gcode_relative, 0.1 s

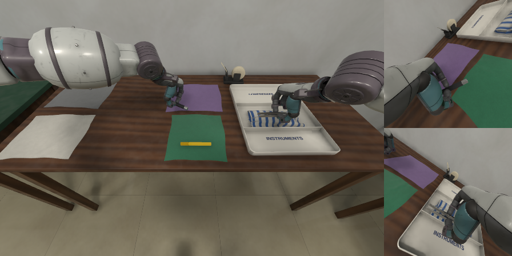R 636 -321 939, 2 1 -100, 100 2 2, 4, tips 24 40 133, 27 73 136, 8 55 81. L 769 80 882, -10 3 -99, -90 42 10, 0, tips 24 -42 133, 27 -71 136, 9 -56 81. Base. Head 0 49. Camera 232 0 1323, 66 0 -75, 0 -100 0

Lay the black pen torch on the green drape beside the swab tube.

T1 G91 G1 X0.0 Y0.0 Z0.0 A0.0 B0.0 C0.0 S0.0
T2 G91 G1 X-14.6 Y-9.0 Z0.3 A0.6 B0.3 C3.1 S0.0
